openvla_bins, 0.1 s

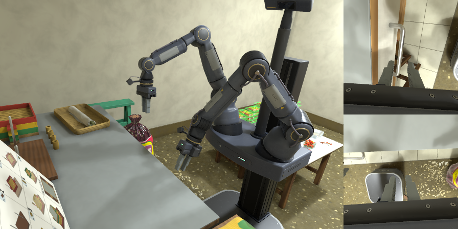R -129 -22 1204, -4 97 24, -61 -22 76, 20. L 38 233 1060, -41 91 11, 69 23 69, 28. Base. Camera 1390, 7 -92 -39

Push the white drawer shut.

128 128 128 128 128 128 46 137 119 122 131 129 127 157 128 128 128
